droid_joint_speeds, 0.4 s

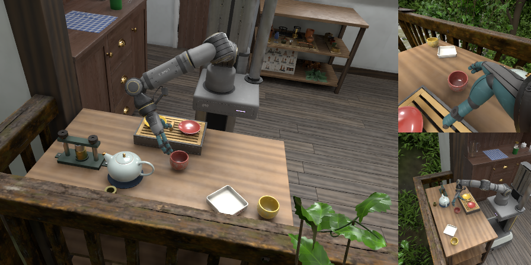R joints -3 60 -57 90 -88 -92 105, 485 -127 90, -22 59 -78, 97 22 -11, 81, tips 12 -24 95, 18 103 96, 3 103 97. Torso joints 473. Base. Camera 1304 36 768, -79 -7 -61, -15 98 9

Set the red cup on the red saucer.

[-0.03, -0.12, 0.15, 0.39, 0.47, 0.27, 0.11, 0.00, 0.000, 0.000, 0.000, 0.000, 0.000, 0.000, 0.000, 0.000, 0.000, 0.001, 0.000, 0.000, 0.000]
